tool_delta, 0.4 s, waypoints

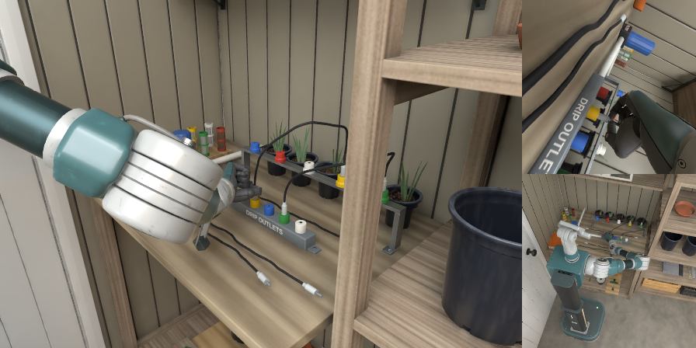R -10 404 813, 83 26 48, -50 -2 87, 0, tips 14 43 104, 18 58 108, 6 45 63, -10 43 56, -22 42 51. Base. Camera 480, -1 41 91, 100 2 0

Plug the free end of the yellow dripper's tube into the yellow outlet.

R498504486500500499516t503481503i498510500m500499511r501497509l501498507
